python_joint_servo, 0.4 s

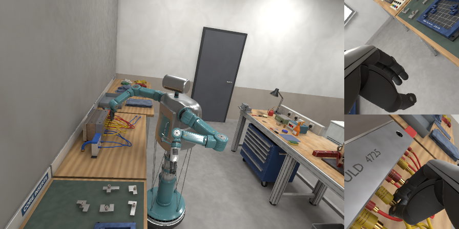R joints 97 56 -115 88 68 -93 144, 463 -470 152, 7 2 -100, -30 -95 -4, 3, tips 14 29 124, 22 49 125, 4 47 125. L joints 118 111 -115 140 46 -101 96, 274 506 237, 0 0 -100, -34 -94 0, 28, tips 15 -25 124, 21 -69 125, 4 -69 125. Torso joints 405. Base. Camera 796 1382 989, -44 -82 -36, -90 42 14
right.servo_j([1.690, 0.983, -2.009, 1.535, 1.192, -1.630, 2.509])
right.gripper.move(0.003)
right.move_thumb(0.014, 0.029, 0.124)
right.move_index(0.022, 0.049, 0.125)
right.move_middle(0.004, 0.047, 0.125)
left.servo_j([2.053, 1.931, -2.000, 2.447, 0.811, -1.760, 1.668])
left.gripper.move(0.028)
left.move_thumb(0.015, -0.025, 0.124)
left.move_index(0.021, -0.069, 0.125)
left.move_middle(0.004, -0.069, 0.125)
torso.move(0.405)
base.move(0.000, 0.000, 0.000)

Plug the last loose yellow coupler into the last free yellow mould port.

right.servo_j([1.684, 0.960, -2.002, 1.489, 1.184, -1.614, 2.497])
right.gripper.move(0.000)
right.move_thumb(0.021, 0.077, 0.100)
right.move_index(0.016, 0.018, 0.106)
right.move_middle(0.005, 0.032, 0.115)
left.servo_j([2.054, 1.920, -2.003, 2.444, 0.813, -1.763, 1.676])
base.move(-0.001, 0.000, -0.001)
